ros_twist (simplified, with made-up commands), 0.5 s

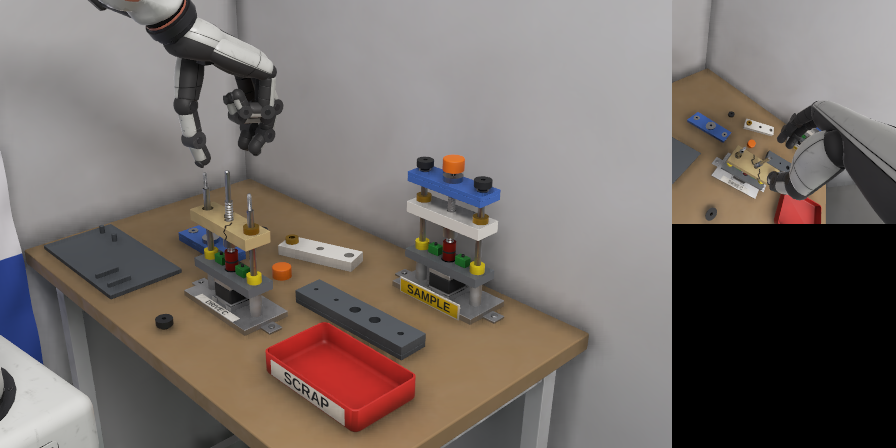R 547 88 263, 0 -1 -100, 99 -11 0, 58, tips 21 27 177, 34 106 178, 9 106 178, -14 57 93, -31 55 85. Base. Camera -166 -754 651, 67 61 -42, 66 -75 -1

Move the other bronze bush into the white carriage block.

twist: {linear: {x: 0.004, y: 0.018, z: -0.019}, angular: {x: 0.00, y: 0.00, z: 0.00}}
gripper: {position: 0.058}
thumb: {thumb_x: 0.000, thumb_y: 0.000, thumb_z: 0.000}
index: {index_x: 0.000, index_y: 0.000, index_z: 0.000}
middle: {middle_x: 0.000, middle_y: 0.000, middle_z: 0.000}
ring: {ring_x: 0.000, ring_y: 0.000, ring_z: 0.000}
little: {little_x: 0.000, little_y: 0.000, little_z: 0.000}
cmd_vel: {linear: {x: 0.000, y: 0.000}, angular: {z: 0.000}}
